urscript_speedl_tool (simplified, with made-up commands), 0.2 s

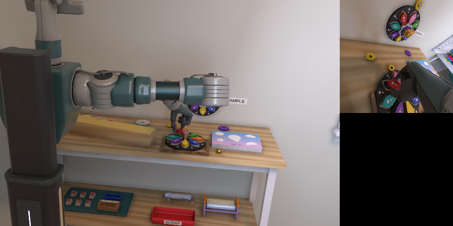R 67 587 1409, -5 100 5, 77 1 64, 12, tips 15 28 124, 15 66 125, 6 45 64, -10 42 57, -22 41 52. Base. Camera 639, 2 34 94, 100 -5 0

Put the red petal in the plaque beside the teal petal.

speedl(in_tool([0.009, -0.002, 0.008, 0.01, 0.00, -0.02]), a=5)
rq_move(255)
set_thumb([0.000, 0.000, 0.000])
set_index([0.000, 0.000, 0.000])
set_middle([0.000, 0.000, 0.000])
set_ring([0.000, 0.000, 0.000])
set_little([0.000, 0.000, 0.000])
set_base([0.000, 0.000, 0.00])
